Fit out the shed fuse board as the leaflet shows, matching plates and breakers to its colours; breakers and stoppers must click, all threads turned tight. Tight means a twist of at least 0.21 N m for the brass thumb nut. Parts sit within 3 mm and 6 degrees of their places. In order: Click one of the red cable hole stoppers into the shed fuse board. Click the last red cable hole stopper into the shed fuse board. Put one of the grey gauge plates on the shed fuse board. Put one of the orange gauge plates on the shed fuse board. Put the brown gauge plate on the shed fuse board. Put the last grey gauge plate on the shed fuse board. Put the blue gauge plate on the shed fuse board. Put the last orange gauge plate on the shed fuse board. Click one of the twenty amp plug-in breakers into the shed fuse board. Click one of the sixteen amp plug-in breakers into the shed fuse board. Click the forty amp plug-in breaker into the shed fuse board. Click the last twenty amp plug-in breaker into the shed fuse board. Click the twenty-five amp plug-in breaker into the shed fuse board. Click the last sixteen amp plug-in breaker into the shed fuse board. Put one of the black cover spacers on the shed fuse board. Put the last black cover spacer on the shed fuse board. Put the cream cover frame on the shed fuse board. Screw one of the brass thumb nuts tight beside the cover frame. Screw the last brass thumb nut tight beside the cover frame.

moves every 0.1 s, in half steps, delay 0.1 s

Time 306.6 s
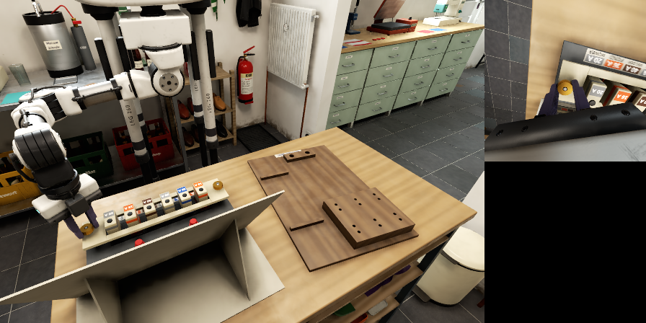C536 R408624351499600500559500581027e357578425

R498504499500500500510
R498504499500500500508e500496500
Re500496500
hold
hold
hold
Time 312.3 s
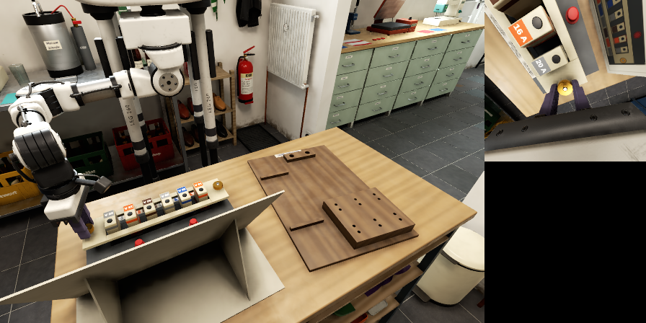C536 R408624351499600500515500401027e357574425

R500500500500610500500e500498500
R500500500500610500500
R501500498498612499500
R501500498500612500500e500504500
R501500498500610500500
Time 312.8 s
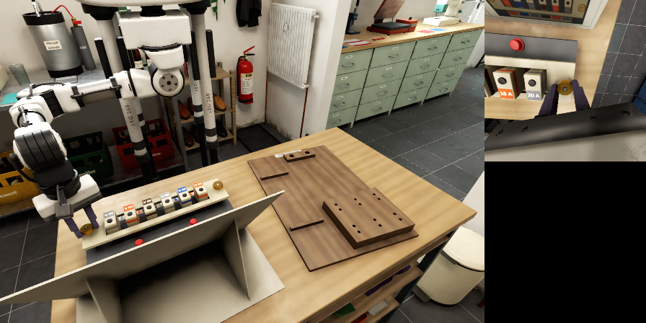C536 R408624351499600500422499437027e357575425

R501500498498610499500e500496500
R501500498498612499500
R501500498500612500500
R501500498500610500500e500502500
R501500498498610499500
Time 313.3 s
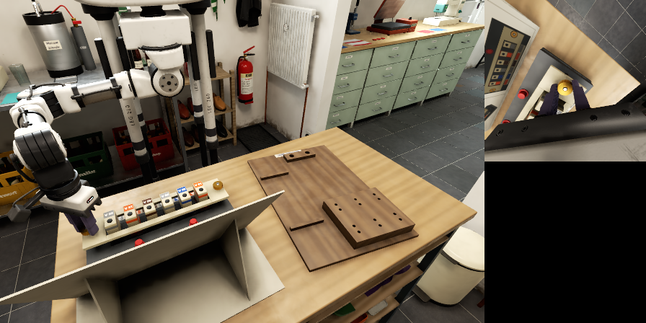C536 R408624351499600500406499535027e357575425

R501500498498610499500e500498500
R501500498500612500500
R501500498500612500500
R499500498498610499500e499502502
R499500498498610499500
